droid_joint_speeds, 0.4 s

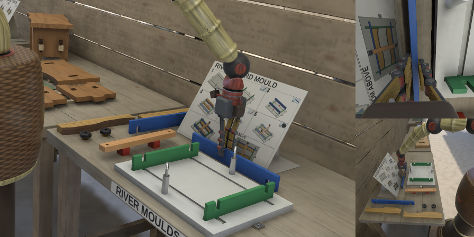R joints 32 59 27 49 0 44 62, 658 -394 884, 0 0 -100, -100 7 0, 12. Torso joints 418. Base. Camera -473 -1311 1464, 67 67 -32, 73 -67 10

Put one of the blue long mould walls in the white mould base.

[0.00, 0.00, 0.00, 0.00, 0.00, 0.00, 0.00, 1.00, 0.000, 0.000, 0.000, 0.000]
